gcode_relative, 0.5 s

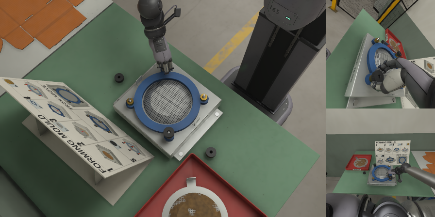R 385 -205 91, -1 -2 -100, 51 86 -2, 25, tips 12 21 104, 21 58 105, 5 58 105, -8 35 48. Base. Camera 768 176 991, -27 -29 -92, -68 74 -3

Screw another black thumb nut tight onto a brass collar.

G91 G1 X-0.2 Y-0.1 Z0.5 A0.3 B-0.2 C-2.6 S8.9
M100 (thumb) 1.6 15.6 -7.1
M100 (index) -1.4 -7.6 -2.7
M100 (middle) -0.7 -7.7 -3.6
M100 (ring) 0.0 1.3 -1.0
